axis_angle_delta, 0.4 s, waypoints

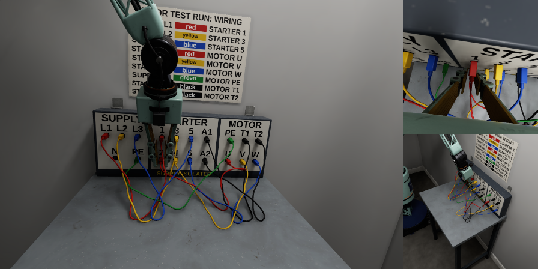R 732 -314 82, 32 14 -94, 41 -91 0, 22. Base. Camera 155 -617 337, 93 27 -24, 29 -95 7

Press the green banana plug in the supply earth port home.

position: -0.8 1.2 12.7; rotation: -0.17 0.98 -0.09 0.4
base: 0.0 0.0 0.0
